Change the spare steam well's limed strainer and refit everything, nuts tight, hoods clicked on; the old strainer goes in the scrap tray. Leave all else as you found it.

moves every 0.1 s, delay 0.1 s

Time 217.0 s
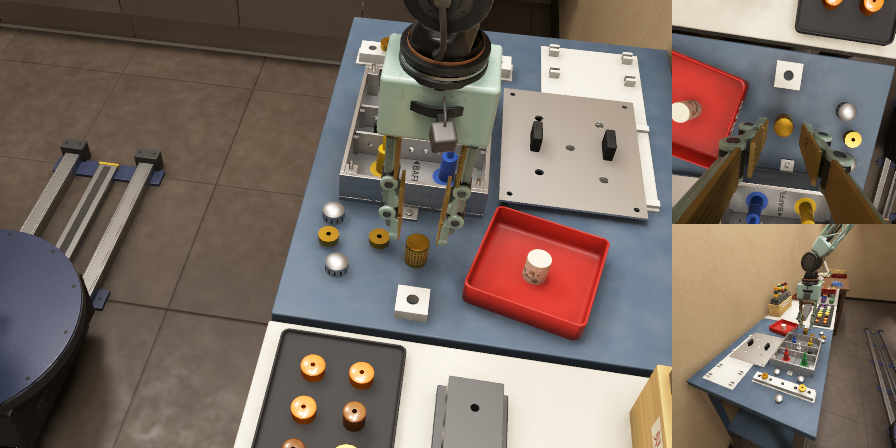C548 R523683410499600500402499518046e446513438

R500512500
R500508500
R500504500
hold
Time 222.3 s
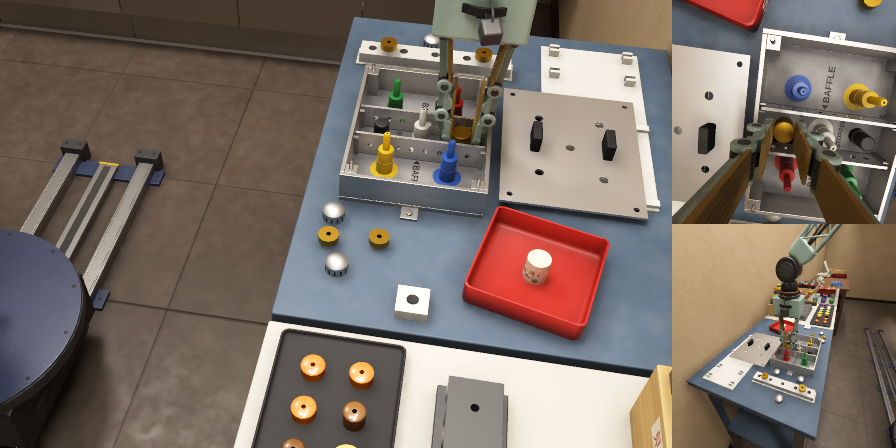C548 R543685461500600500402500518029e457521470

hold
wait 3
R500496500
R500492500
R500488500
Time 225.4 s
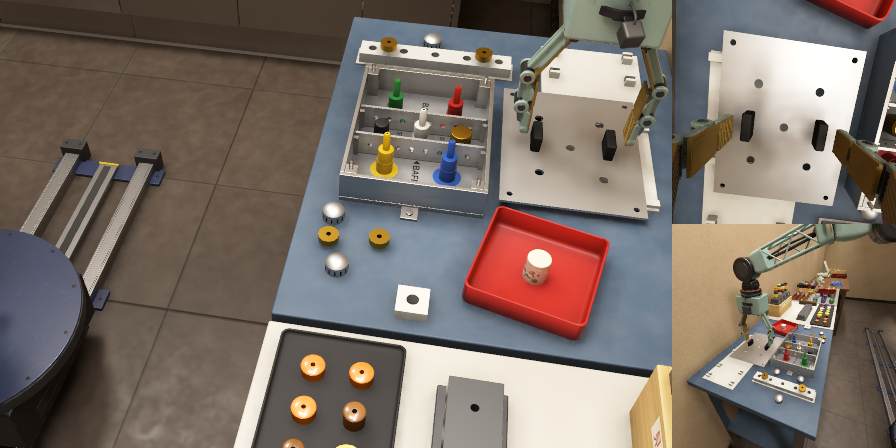C548 R584688461499600500402499518135e472570471

R500512500
hold
hold
hold
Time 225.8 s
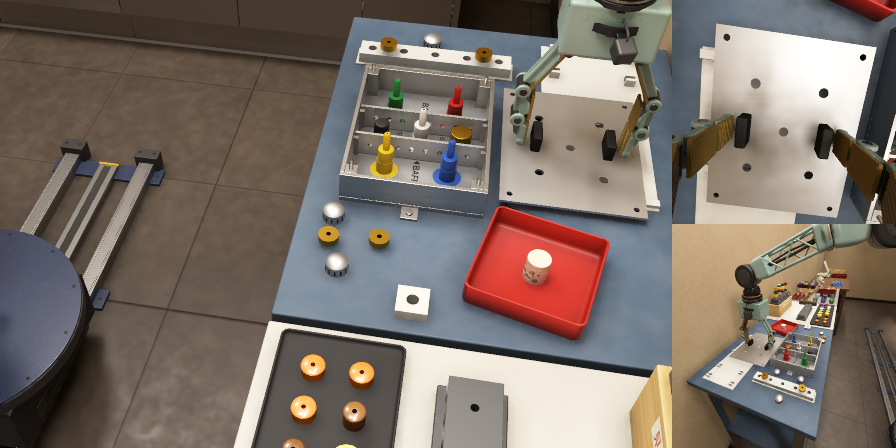C548 R584692461500600500402500518135e472570471

R500500500500500500460
R500500500500500500460
R500500500500500500460
R500500500500500500460
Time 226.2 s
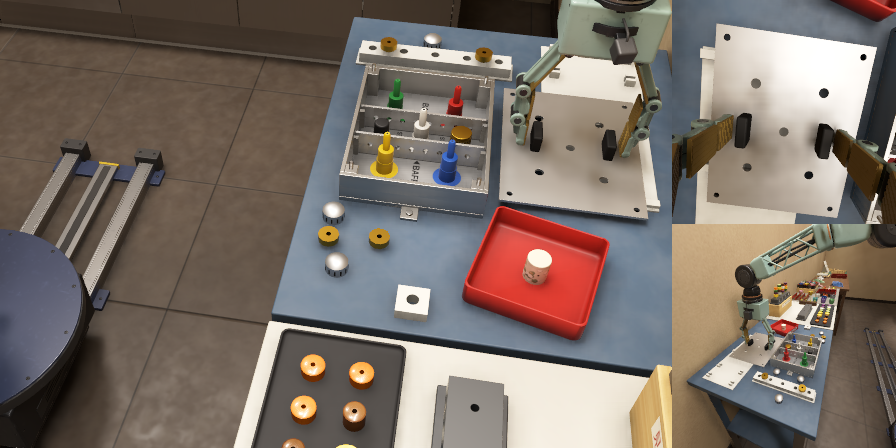C548 R584692461500600500402500518133e472570471

R500501500500500500460
R500501500500500500490
R500501500500500500490
R500501500500500500490
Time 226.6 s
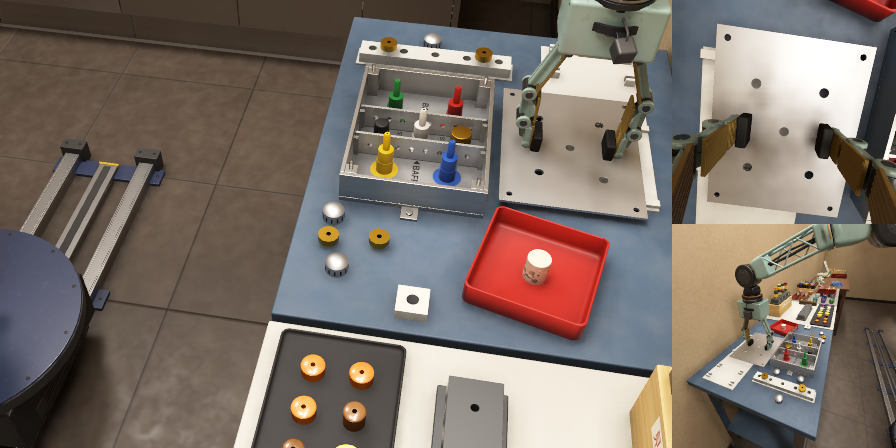C548 R584692461500600500402500518117e472570471

hold
hold
hold
hold
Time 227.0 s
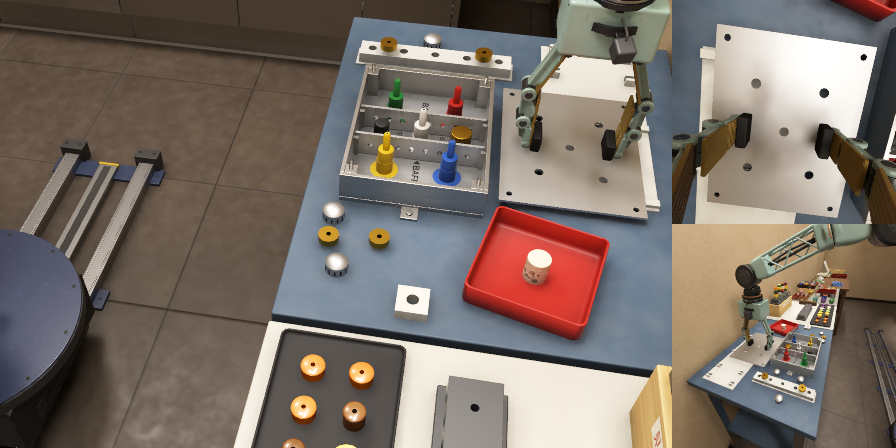C548 R584692461500600500402500518117e472570471

hold
R500497500
R500492500
R500485500
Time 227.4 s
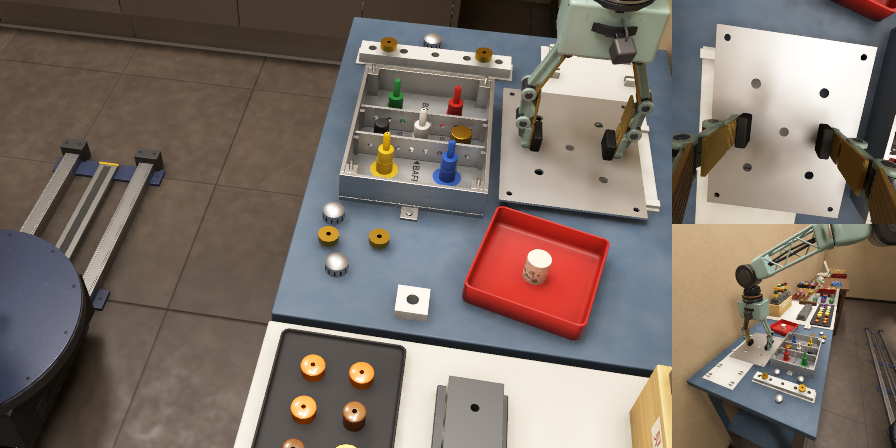C548 R584692461500600500402500518117e472569471

R499479500
R492469500
R484463501
R473463501
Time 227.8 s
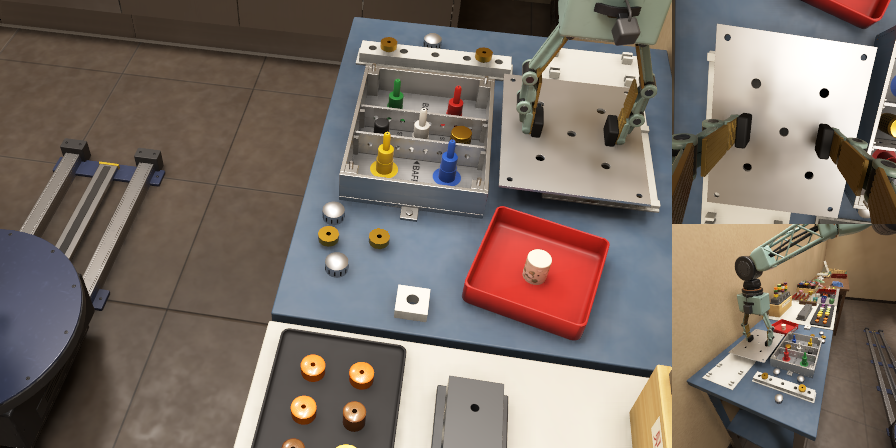C548 R582683461501600500402501518117e471562471

R464470502
R456478502
R452482502
R449488502
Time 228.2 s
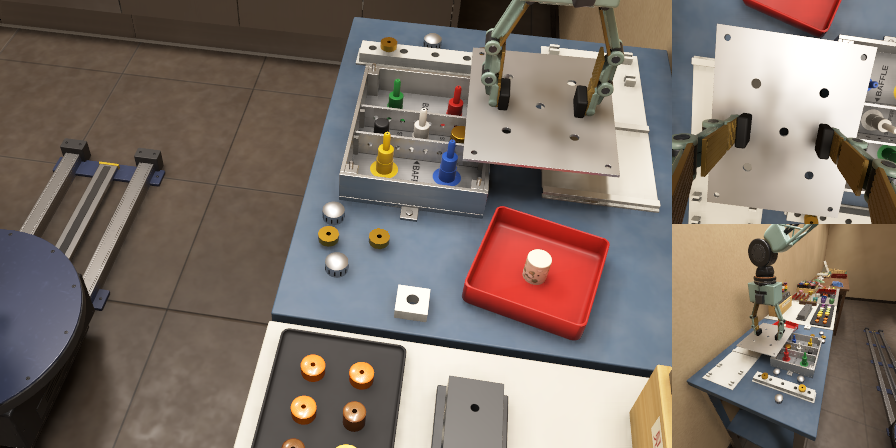C548 R566672462503600500402503518117e462533472

R448492502
R447494502
R448497502
R452500502
